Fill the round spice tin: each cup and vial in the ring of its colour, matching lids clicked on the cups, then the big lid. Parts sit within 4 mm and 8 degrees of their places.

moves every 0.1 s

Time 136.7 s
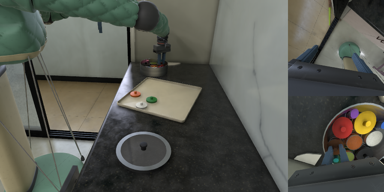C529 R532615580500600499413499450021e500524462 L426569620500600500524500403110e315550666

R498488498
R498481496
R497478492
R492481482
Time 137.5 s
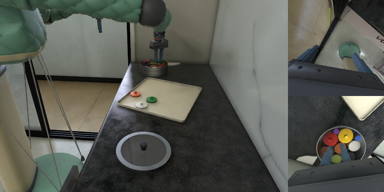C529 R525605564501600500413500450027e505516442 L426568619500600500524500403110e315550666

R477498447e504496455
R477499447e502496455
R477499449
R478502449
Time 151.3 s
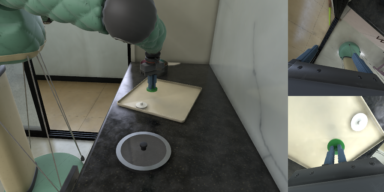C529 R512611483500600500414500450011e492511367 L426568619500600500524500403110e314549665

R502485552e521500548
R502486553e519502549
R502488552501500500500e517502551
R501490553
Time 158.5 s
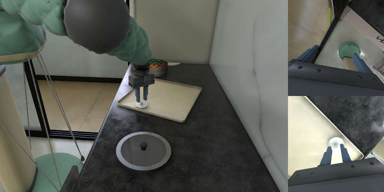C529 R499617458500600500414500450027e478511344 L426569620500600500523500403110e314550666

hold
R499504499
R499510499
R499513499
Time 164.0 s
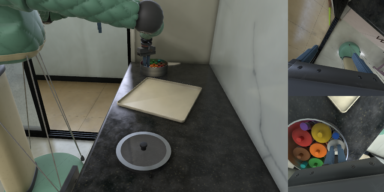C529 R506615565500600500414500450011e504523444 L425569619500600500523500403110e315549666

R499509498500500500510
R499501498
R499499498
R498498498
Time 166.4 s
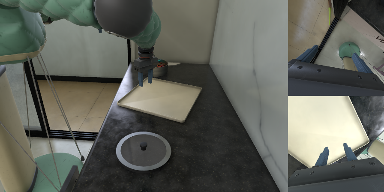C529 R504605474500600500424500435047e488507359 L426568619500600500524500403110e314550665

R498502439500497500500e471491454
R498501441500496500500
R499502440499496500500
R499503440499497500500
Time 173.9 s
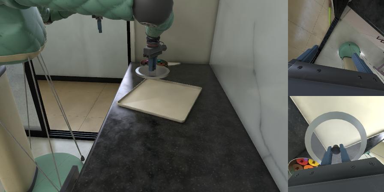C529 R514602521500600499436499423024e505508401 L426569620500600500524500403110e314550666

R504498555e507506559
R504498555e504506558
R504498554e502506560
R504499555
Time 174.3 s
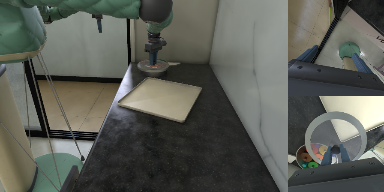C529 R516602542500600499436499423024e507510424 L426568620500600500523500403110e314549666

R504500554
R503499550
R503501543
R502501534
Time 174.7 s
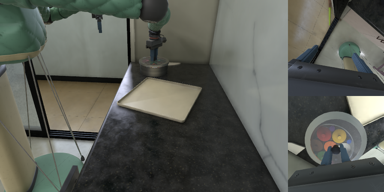C529 R519603564500600499436499423024e506513445 L426569620500600500524500403110e314549666

R501502521
R501501510
R500500502
hold
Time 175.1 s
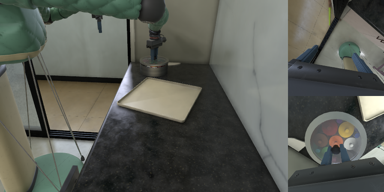C529 R519605572500600500436500423024e505514451 L426569619500600500524500403110e315549666

hold
hold
hold
hold
hold
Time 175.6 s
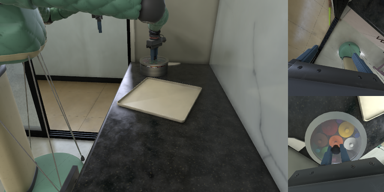C529 R519605573500600500436500423024e505514451 L426569620500600500524500403110e314549666

R500497497
hold
hold
hold
R499502498
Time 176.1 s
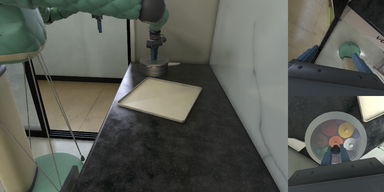C529 R519604572500600500436500423024e505514451 L426569619500600500524500403110e314549666

R499506498
R499510498
R500511499
R499513499
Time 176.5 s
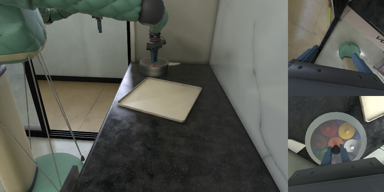C529 R519609572500600500436500423025e504516451 L426569620500600500524500403110e314549666

R499513498
R499516498
R499520498
R499521498
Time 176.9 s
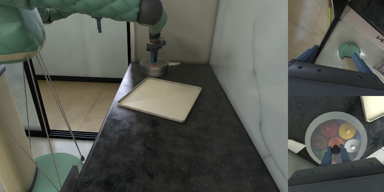C529 R520609572501600500436501423025e504517452 L425568619500600500523500403110e315549666

hold
hold
hold
R500513498
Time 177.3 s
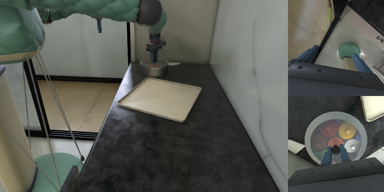C529 R519609572500600500436500423025e504518452 L425569619500600500523500403110e315549666

R500507498
R499501498
R499497498
R499496498
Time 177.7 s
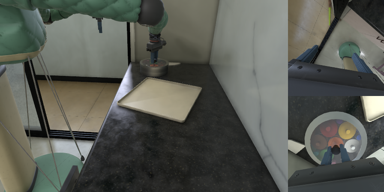C529 R520609572500600500436500423025e504517451 L426569620499600500524500403110e315550666

hold
hold
hold
R498496498500500500517
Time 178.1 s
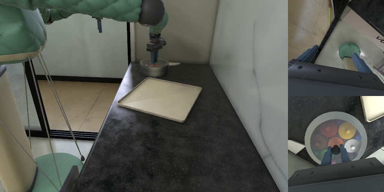C529 R520609572500600500436500423025e504517451 L426568620500600500524500403110e314549666

R499498499
hold
R499497499
R499493499
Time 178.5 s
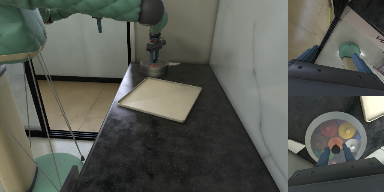C529 R519609572500600500436500423042e504517451 L426568619500600500524500403110e314549666

R499487499
R499475498
R499464497
R498452495
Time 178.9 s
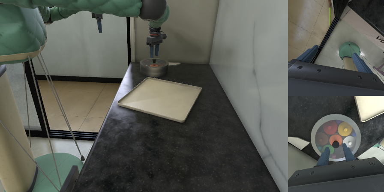C529 R519597572500600500436500423042e505512449 L426569620500600500524500403110e314549666

R495446492
R492446486
R488449480
R485460474
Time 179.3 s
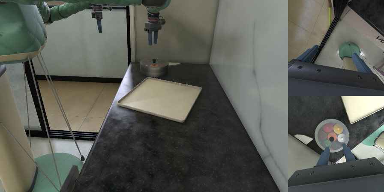C529 R516578567500600500436500423042e507500442 L426569620500600500524500403110e314549666

R484473473e502485480
R487485477 Le503498501
R491491484e501495492
R494500492e500503500 Le505504503
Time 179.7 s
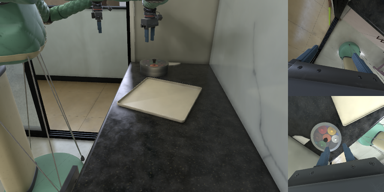C529 R511571558500600500436500423042e508495433 L426569619500600500524500403110e314550666

Re500500504
Le502496500
hold
R499497498
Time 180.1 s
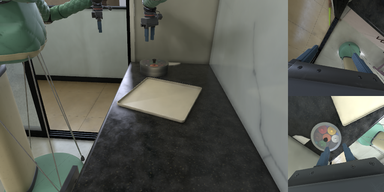C529 R511571558500600500436500423042e508493433 L426568620500600500523500403110e314549666

hold
hold
hold
hold
hold
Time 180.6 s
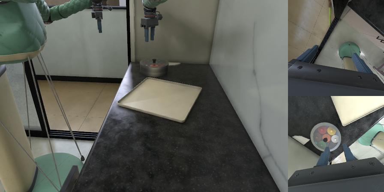C529 R511571558500600500436500423042e508493433 L426569620500600500523500403110e314549666

hold
hold
hold
hold
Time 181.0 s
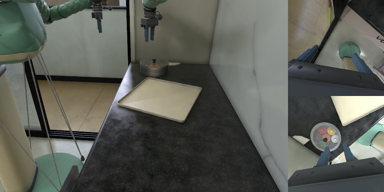C529 R511571558500600500436500423042e508493433 L426569619500600500524500403110e314549666

hold
hold
hold
hold
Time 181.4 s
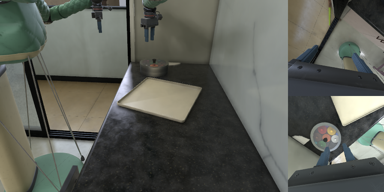C529 R511571558500600500436500423042e508493433 L426569619500600500524500403110e314549666

done
